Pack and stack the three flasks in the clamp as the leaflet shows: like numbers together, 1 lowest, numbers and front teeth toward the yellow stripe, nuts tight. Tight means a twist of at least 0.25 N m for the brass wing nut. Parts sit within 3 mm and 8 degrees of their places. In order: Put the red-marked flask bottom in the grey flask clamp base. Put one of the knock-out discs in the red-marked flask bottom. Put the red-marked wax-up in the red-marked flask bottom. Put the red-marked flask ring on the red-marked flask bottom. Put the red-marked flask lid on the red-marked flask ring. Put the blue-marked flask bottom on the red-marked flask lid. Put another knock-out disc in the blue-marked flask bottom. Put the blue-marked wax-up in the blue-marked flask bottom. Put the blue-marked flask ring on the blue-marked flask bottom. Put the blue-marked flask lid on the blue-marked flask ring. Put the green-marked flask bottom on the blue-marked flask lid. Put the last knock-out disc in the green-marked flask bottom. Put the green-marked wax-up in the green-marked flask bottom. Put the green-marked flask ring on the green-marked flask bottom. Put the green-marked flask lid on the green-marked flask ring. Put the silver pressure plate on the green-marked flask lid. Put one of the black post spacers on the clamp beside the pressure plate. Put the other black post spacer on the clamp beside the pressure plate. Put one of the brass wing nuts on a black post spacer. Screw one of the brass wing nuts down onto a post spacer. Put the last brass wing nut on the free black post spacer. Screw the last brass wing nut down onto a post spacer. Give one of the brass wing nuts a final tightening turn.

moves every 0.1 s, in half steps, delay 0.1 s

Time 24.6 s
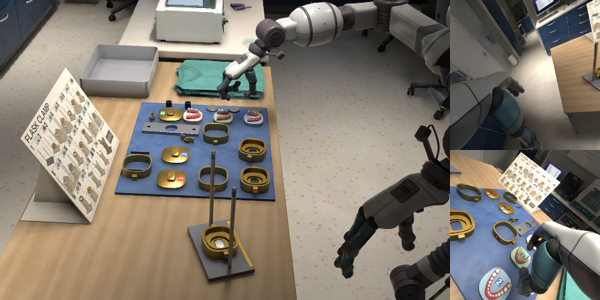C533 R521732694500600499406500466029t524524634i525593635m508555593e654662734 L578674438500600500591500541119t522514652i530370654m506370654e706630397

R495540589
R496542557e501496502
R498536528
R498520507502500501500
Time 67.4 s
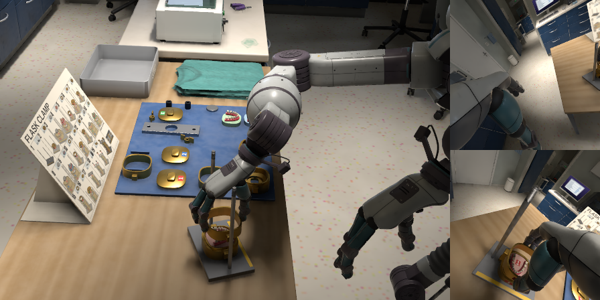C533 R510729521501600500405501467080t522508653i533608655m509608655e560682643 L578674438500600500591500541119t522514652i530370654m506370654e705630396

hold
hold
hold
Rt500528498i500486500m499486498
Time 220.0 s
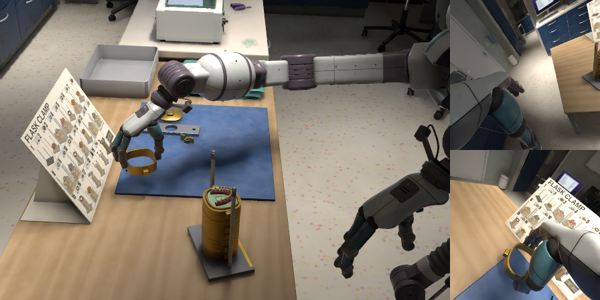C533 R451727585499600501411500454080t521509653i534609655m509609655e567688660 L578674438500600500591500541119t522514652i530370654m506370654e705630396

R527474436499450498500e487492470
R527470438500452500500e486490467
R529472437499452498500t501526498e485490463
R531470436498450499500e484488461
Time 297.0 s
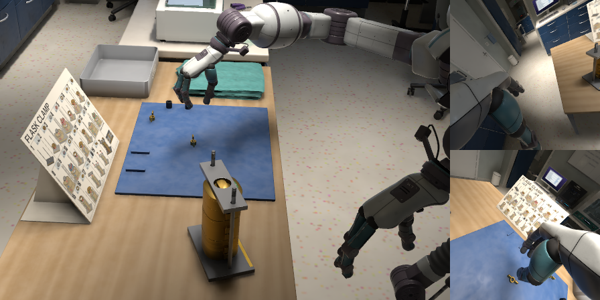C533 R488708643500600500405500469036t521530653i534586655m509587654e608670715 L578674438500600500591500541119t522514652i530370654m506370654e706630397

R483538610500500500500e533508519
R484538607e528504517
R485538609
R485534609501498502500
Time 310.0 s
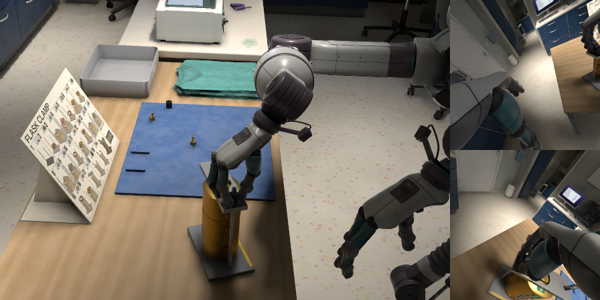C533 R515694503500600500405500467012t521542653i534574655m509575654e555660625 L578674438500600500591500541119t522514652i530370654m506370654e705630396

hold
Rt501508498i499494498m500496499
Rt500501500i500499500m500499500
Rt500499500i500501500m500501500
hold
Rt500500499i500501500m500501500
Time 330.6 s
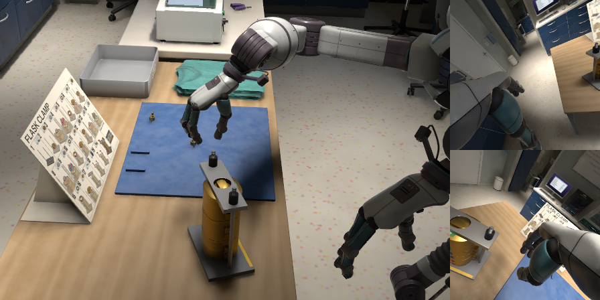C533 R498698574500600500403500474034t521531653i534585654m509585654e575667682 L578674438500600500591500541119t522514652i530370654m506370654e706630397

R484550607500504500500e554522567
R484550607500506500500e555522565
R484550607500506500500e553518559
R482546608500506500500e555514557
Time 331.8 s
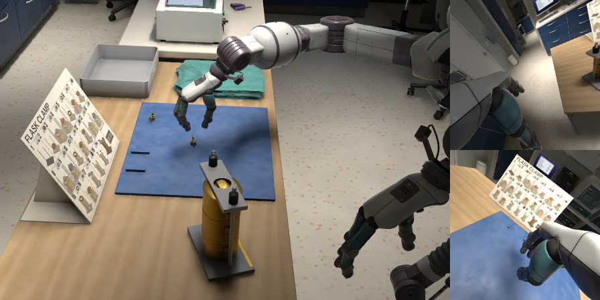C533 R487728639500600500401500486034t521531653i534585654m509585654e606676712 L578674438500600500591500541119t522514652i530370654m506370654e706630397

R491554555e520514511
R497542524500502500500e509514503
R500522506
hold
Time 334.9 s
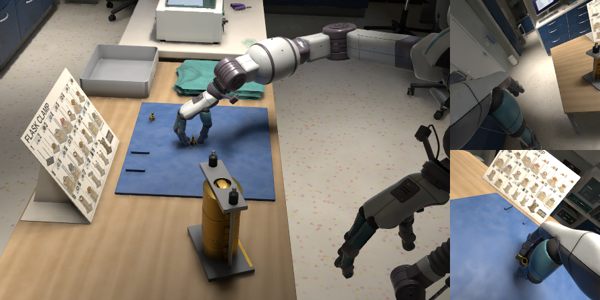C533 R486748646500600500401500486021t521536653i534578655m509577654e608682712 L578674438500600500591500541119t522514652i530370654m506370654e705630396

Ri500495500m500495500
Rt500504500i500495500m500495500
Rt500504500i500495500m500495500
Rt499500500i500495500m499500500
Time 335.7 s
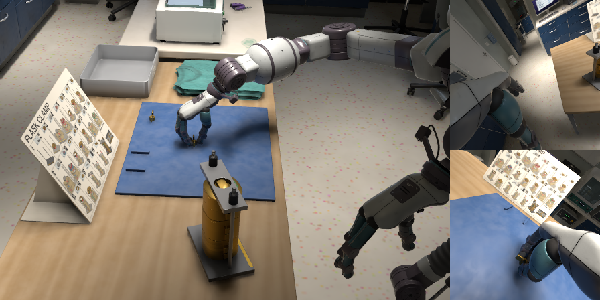C533 R486748646500600500401500486011t521540653i534571655m509571654e608682712 L578674438500600500591500541119t522514652i530370654m506370654e705630396

R499482498t502517495
R500460492500502500500m499492497
R504436472500508500500t501515496i499492497
R509424447500514500500
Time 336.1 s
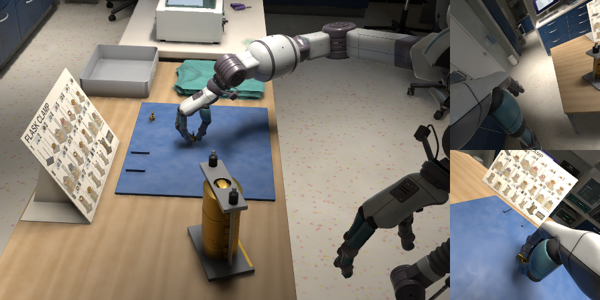C533 R486743645500600500401500487009t522541653i533571654m508571654e608681712 L578674438500600500591500541119t522514652i530370654m506370654e705630396

R511426419500520500500e462484476
R512434407502526499500e450484467
R513440398502528499500
R514438400501528498500
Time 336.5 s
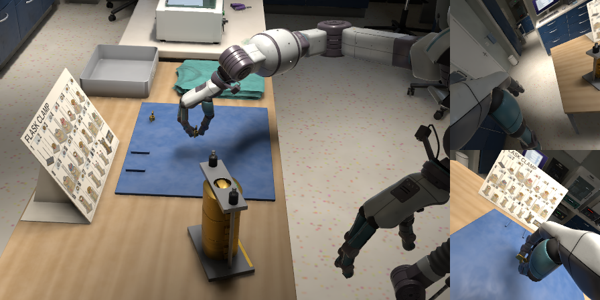C533 R489728629500600500400500502009t522541653i534570654m508571654e602678708 L578674438500600500591500541119t522514652i530370654m506370654e705630396

R514436402499528498500
R514434402502528499500e430484435
R516434399502528499500e426478426
R515436397502526499500e426476420
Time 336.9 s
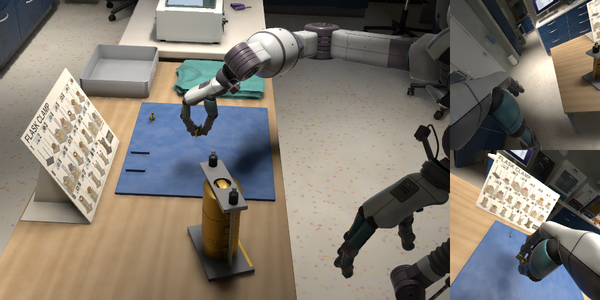C533 R492715609500600500402500522009t522541653i534570654m508571654e589677697 L578674438500600500591500541119t522514652i530370654m506370654e705630396

R515440397501528498500e429480415
R513438398501528498500e428474407
R515438397501528498500e430472400
R515436397502528499500e437452400
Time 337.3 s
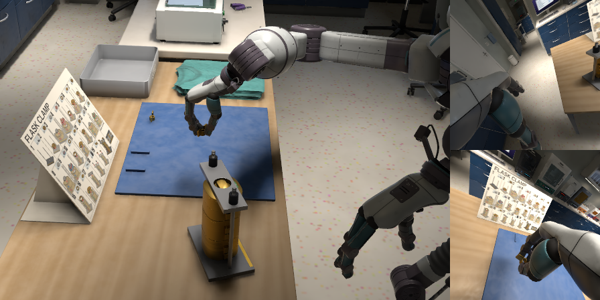C533 R495703589500600499408500540009t522541653i534570654m508571654e575672681 L578674438500600500591500541119t522514652i530370654m506370654e705630396

R515436397500528500500e444416404
R515436397500528500500e453386406
R518438399502528499500e463374403
R517436397502526499500e470374394
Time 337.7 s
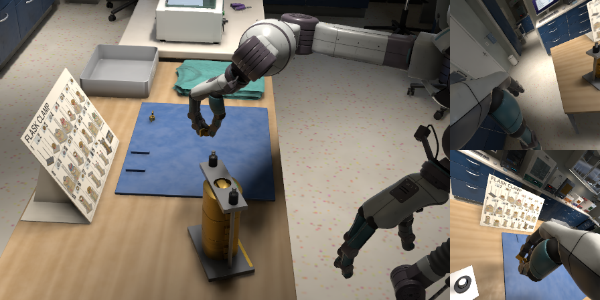C533 R498689566500600499420500560009t522541653i534570654m508571654e562651656 L578674438500600500591500541119t522514652i530370654m506370654e705629396

R516438399499526498500e482372393
R515440404499526498500e495378391 Le502500501
R513448417500524500500t500515495e504390401
R513474431500518500500e508416414
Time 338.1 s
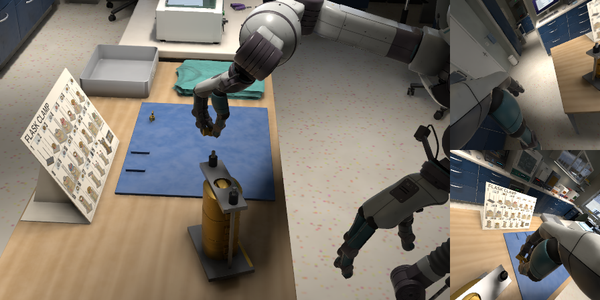C533 R501678548500600500431500572009t522541653i534570654m508571654e559632639 L578674438500600500591500541119t522514652i530370654m506370654e705630396

R506498457500512500500e511440445
R502516479500506500500e508466471
R499516496e505482490
hold
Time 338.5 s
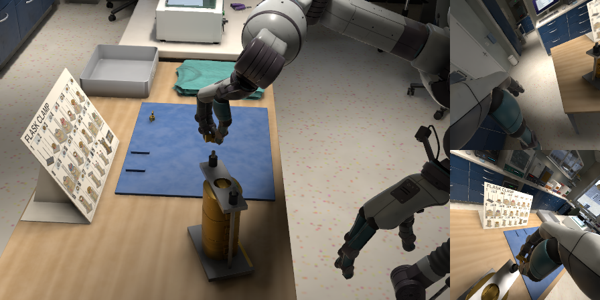C533 R502678541500600500437500577009t521541653i534570654m508571655e561619626 L578674438500600500591500541119t522514652i530370654m506370654e705629397

hold
hold
hold
hold
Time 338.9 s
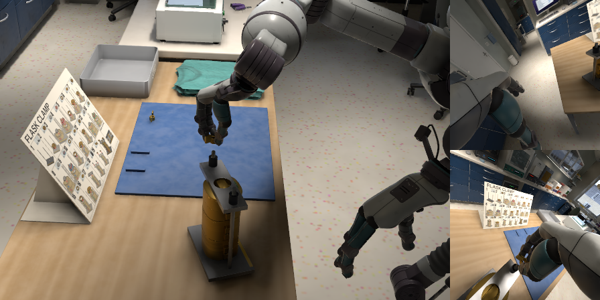C533 R502679541500600500437500577009t521541653i534570654m508571655e561618626 L578674438500600500591500541119t522514652i530370654m506370654e706630397

hold
R500500500
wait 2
R499502498
R499508498500498500500e503488497
R499512498502496501500e507480494
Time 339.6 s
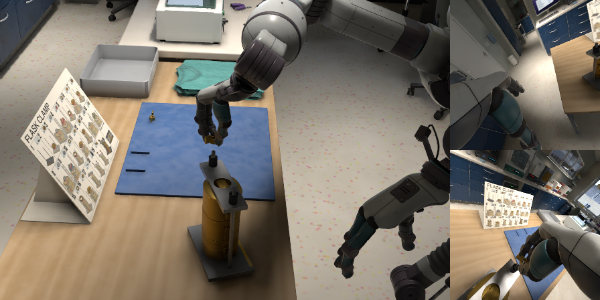C533 R502679540500600500436500577009t521541653i534570654m508571655e562617626 L578674438500600500591500541119t522514652i530370654m506370654e706630397

R499510498e507480494
R502512499502498501500e505486496
R500508500
R500512500
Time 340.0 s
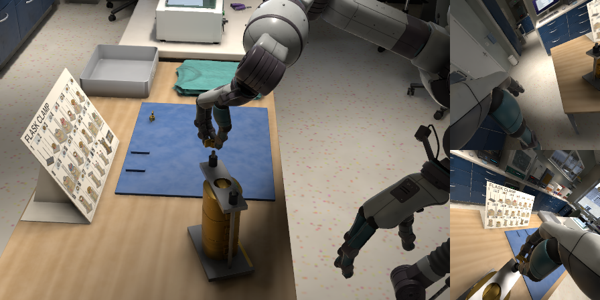C533 R502681540499600501435498576009t521541653i534570654m508571655e563614625 L578674438500600500591500541119t522514652i530370654m506370654e706629397

R500512500
R500512500
R500512500
R500512500
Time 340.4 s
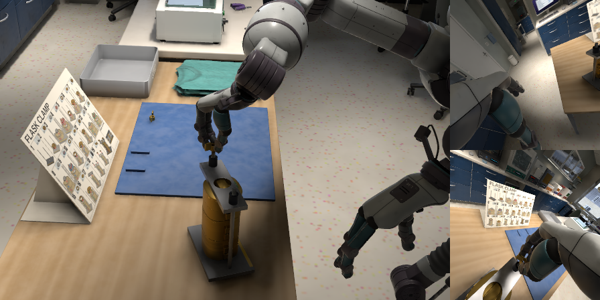C533 R502684540499600502435498576009t521541653i534570654m508571655e562615625 L578674438500600500591500541119t522514652i530370654m506370654e706629397

R500512500t500514496m500491496
R500510500
R500510500
R500510500
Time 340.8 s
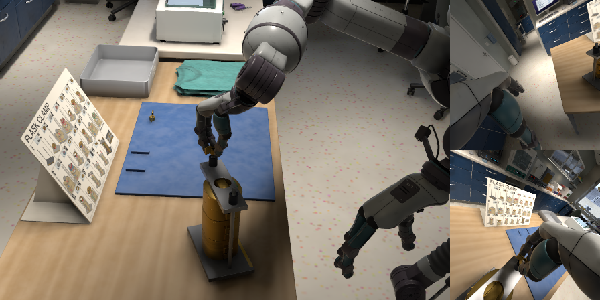C533 R502686540499600502435498576009t521541653i534570654m509571655e562616625 L578674438500600500591500541119t522514652i530370654m506370654e706629397

R500512500
R500508500
R500500500
hold
hold
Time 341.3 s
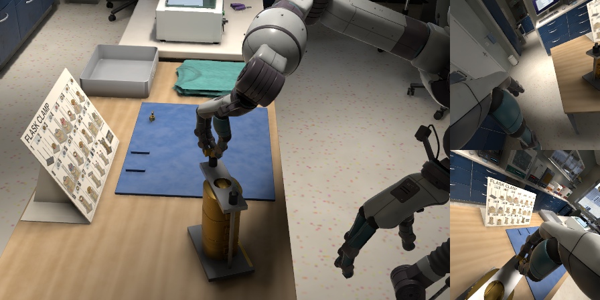C533 R502688540499600502435498576009t521540653i534570654m509571654e561617625 L578674438500600500591500541119t522514652i530370654m506370654e706629397

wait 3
Rt501514496m500492496
Rt500507498i499497499m500496498
Rt500499500i500501500m499500500
Rm499500500
Ri500501500m500501500
Rt500499500i500501500
Ri500502500m500502500
Rt500495500i500506500m500506500
Rt500491500i500512500m500513500
Rt500489500i500513500m500514500
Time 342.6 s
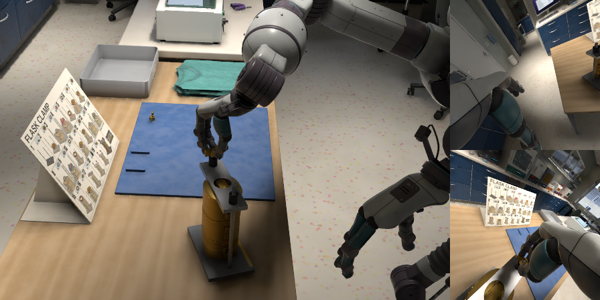C533 R502688540499600502435498576019t521536653i534575654m509576655e561617625 L578674438500600500591500541119t522514652i530370654m506370654e706629397

Rt501489500i500513500m500513500
Rt501492500i500509500m500508500
Rt500496500
Rt500499500
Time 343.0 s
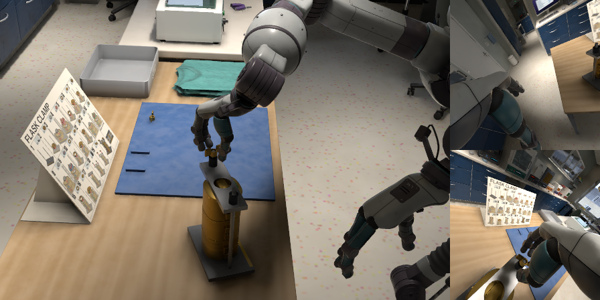C533 R502688540499600502435498576044t521525653i534589654m509590655e561617625 L578674438500600500591500541119t522514652i530370654m506370654e706629397

hold
R484496501
R459492502498500499500
R442492515
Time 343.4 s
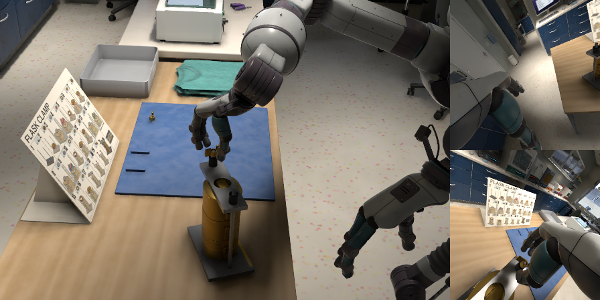C533 R499687540499600501435499576047t521524653i534591654m509592655e561618624 L578674438500600500591500541119t522514652i530370654m506370654e706629397

R441498534498500499500
R464500553e505498538
R497500566
R533498555t500504500
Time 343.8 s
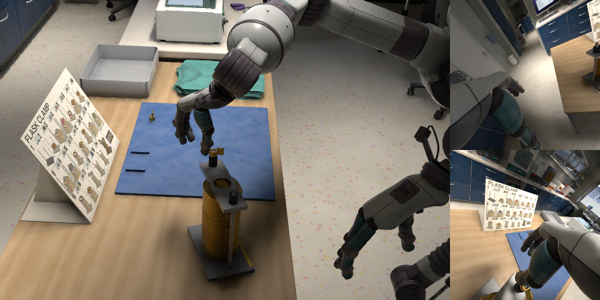C533 R491687549500600500435500576050t523521653i534591654m509592655e561619630 L578674437500600500591500541119t522514652i530370654m506370654e706629397

R560500532t498504500
R564500491t496503500
R548500452e498492471
R513502433t497497500e493494442
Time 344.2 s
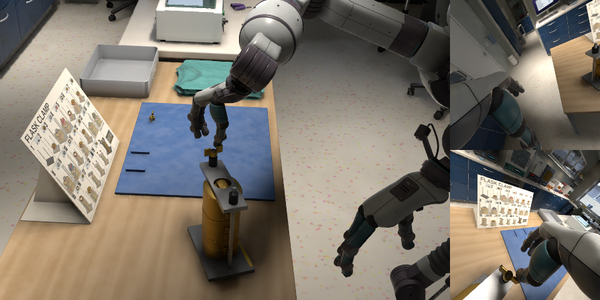C533 R502686550500600499435500576042t521529653i534591654m509592655e563617634 L578674438500600500591500541119t522514652i530370654m506370654e706629397

R476502434
R449504461t500495500
R433500499t503496501
R447502539t504498500
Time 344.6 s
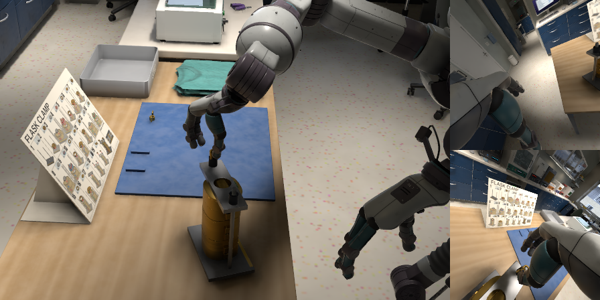C533 R494687541501600500435500576049t518522653i534591654m509592655e561619624 L578674437500600500591500541119t522514652i530370654m506370654e706630396

R474500566t504501500e506496548
R513500565t503503500
R548498548t501505500
R564500512t499505500
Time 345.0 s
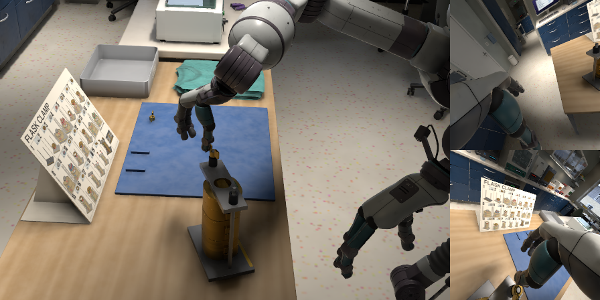C533 R494687553500600500435500576048t526523654i534591654m509592655e562618634 L578674438500600500591500541119t522514652i530370654m506370654e706629397

R561500473t496503500e503490497
R535502442t496500500e496492457
R500502429t496497500e491498434
R462500444t498496500
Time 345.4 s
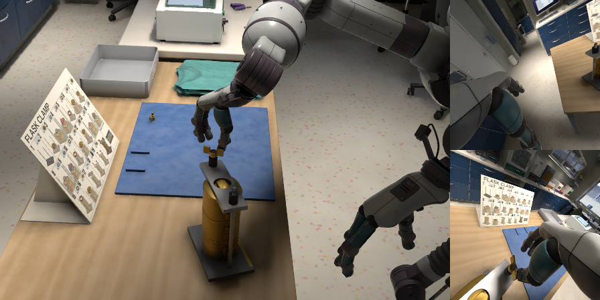C533 R502687545500600500435500576043t520528653i534591654m509592655e562617629 L578674438500600500591500541119t522514652i530370654m506370654e706629397

R438502475t500495500
R438502516t503497500
R455502553
R491498567t504502500e510494560
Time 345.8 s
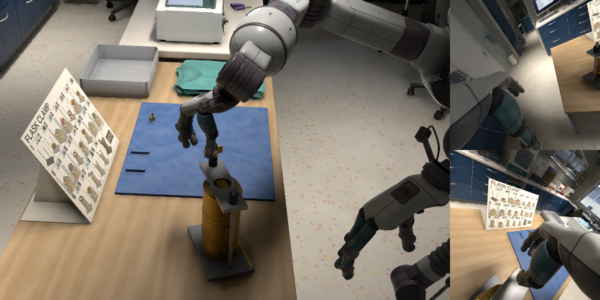C533 R492687543501600500435500576051t519520653i534591654m509592655e561619624 L578674437500600500591500541119t522514652i530370654m506370654e706629396

R529498562t502504500e514486567
R556498533t500505500e513484550
R568500496t497504500e508486519
R552502457t496501500
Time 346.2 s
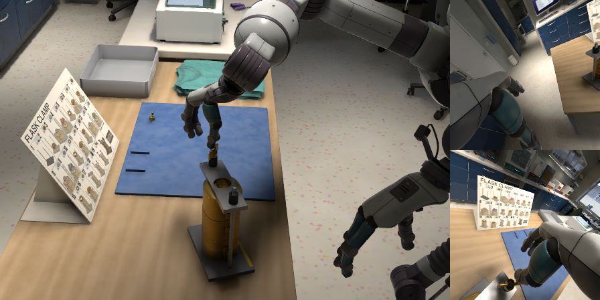C533 R499687553500600499435500576044t524527653i534591654m509592655e563617636 L578674438500600500591500541119t522514652i530370654m506370654e706629397

R520502434t496499500
R480502435t498497500
R449502455t500496500
R438502494t502496500
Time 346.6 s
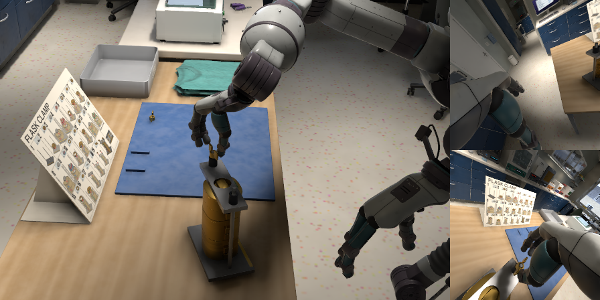C533 R498687541500600500435500576046t518525653i534591654m509592655e561619625 L578674438500600500591500541119t522514652i530370654m506370654e706629396

R443500534t503498500e500502508
R470500561t503501500
R506498569t503503500
R540500551t501505500
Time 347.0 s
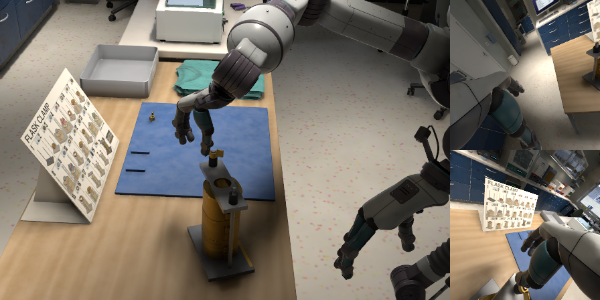C533 R491687548501600500435500576051t522520653i534591654m509592655e561619627 L578674438500600500591500541119t522514652i530370654m506370654e706629397

R565498520e512484540
R563500479t497502500
R542500446t496499500
R503502432t497498500
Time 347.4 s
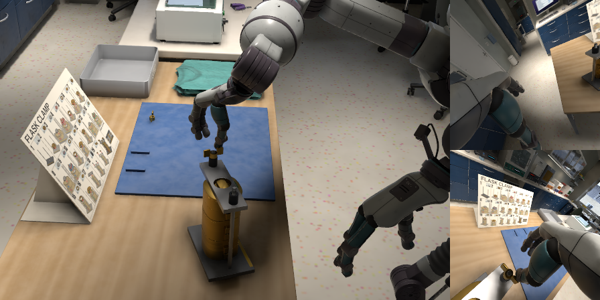C533 R502687549499600499435500576043t522528653i534591654m509592655e562617633 L578674438500600500591500541119t522514652i530370654m506370654e705629397

R466502441t498496500
R444504473t500496500e493506456
R441502513t502497501
R457500530t503500501
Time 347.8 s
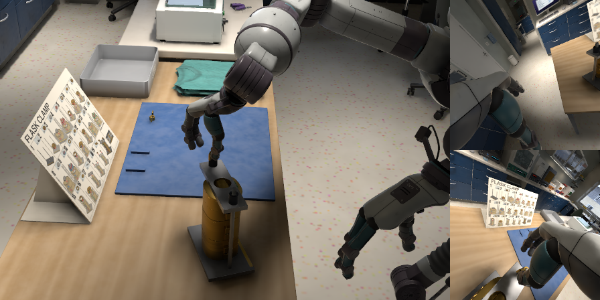C533 R494687542501600500435500576050t518521653i534591654m509592655e561619624 L578674437500600500591500541119t522514652i530370654m506370654e706629396

R480500523t504502500
Rt503505500
Rt502507499
Rt501508499
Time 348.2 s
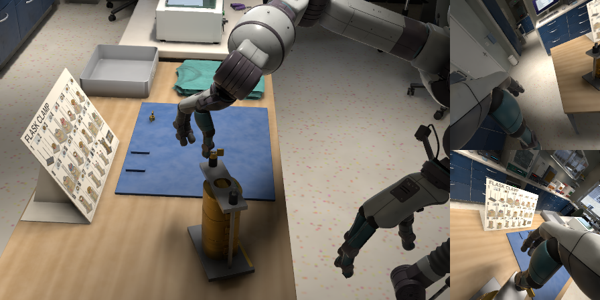C533 R491688545500600500435500576052t522519654i534591654m509592655e561619626 L578674438500600500591500541119t522514652i530370654m506370654e706629397

R499490502t500508499
R499472502t500508499
R501462504t499507499
R502462501t498506499
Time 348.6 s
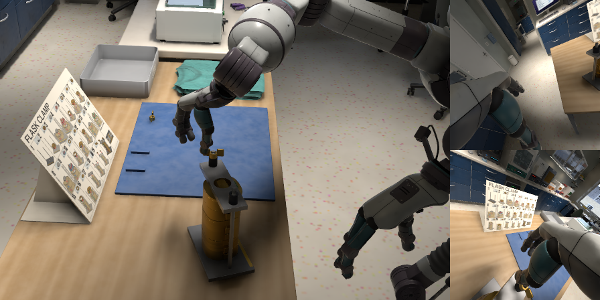C533 R491683545500600500435500576044t523527653i534591654m509592655e561617626 L578674438500600500591500541119t522514652i530370654m506370654e706629397

R502476499t498500500
R499488498t499497501
Rt500496501
hold
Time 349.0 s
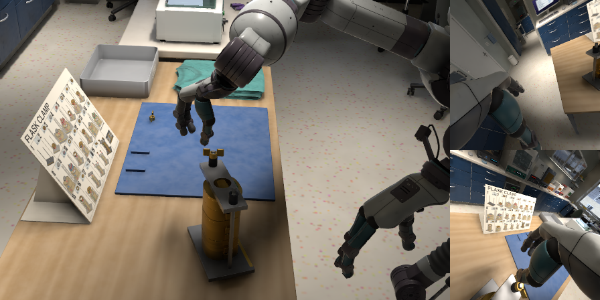C533 R491680545500600500435500576045t521526653i534591654m509592655e562616626 L578674438500600500591500541119t522514652i530370654m506370654e706629397

Rt500501500m500499500
R498498513500498500500t500504500i499497500m500496500
R493498531500494500500t500505500i499496501m500495500e505496530
R482506558500490500500t500505500i500496500m500495500e510494555
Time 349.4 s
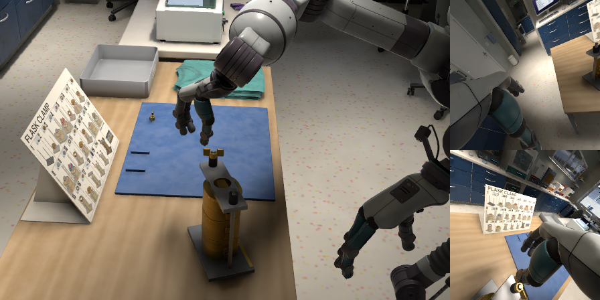C533 R490680547500600500434500575040t522528653i534589654m509589655e562616629 L578674438500600500591500541119t522514652i530370654m506370654e706629397

R475520583500486500500t499500500i500499500m500499500
R470530601500484500500t500505499i500498499m500497499
R469538605500482500500t500501500i500498500m500499500e517522599
R467538606498482501500t500504499m500498499e520522596
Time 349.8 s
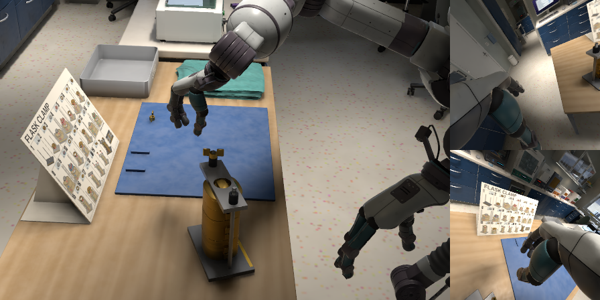C533 R486684563500600501427500568035t521531653i534587654m509586654e564617641 L578674438500600500591500541119t522514652i530370654m506370654e706629397

R468538603498482501500t501508498i500496499m500496499e523522591
R468538603500482500500t500499500i500499500m500500501e524528587
R470540603501482502500m500501501e527528584
R468540603501484502500e528532579
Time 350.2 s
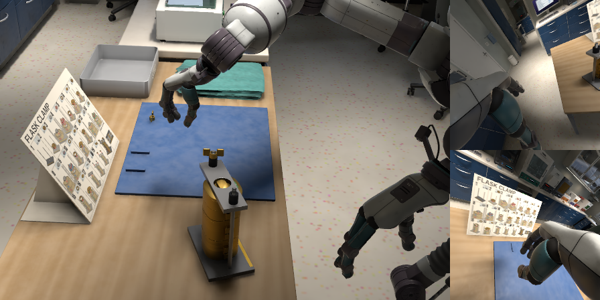C533 R478693587500600501417500556031t522533653i534584654m509584655e569624663 L578674438500600500591500541119t522514652i530370654m506370654e706629397

R468540603498484501500e531528576
R466538604498482501500e532528572
R469538605500482500500e533532569
R471542605501482502500e532534564
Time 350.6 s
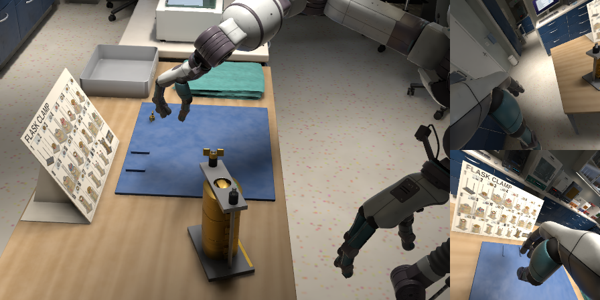C533 R472702608501600501411501546033t521531653i534585654m509585655e576630678 L578674438500600500591500541119t522514652i530370654m506370654e706629397

R468538603499482502500e532532559
R468538603499482502500e533528555
R469542605500482500500e529534548
R466536604499482502500e527528542
